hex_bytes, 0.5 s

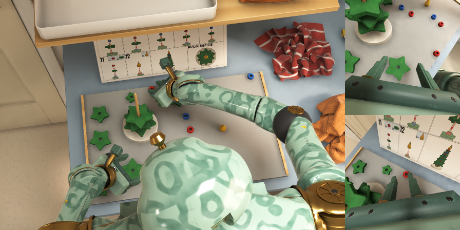R -46 1257 639, -49 77 42, 65 0 76, 27. L -109 1266 384, 49 76 41, 64 0 -77, 73. Base. Camera 1333, 0 92 40, 100 0 0

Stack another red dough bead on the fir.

89285E8FF8207F97E0C0F80080080080080080056D800800800
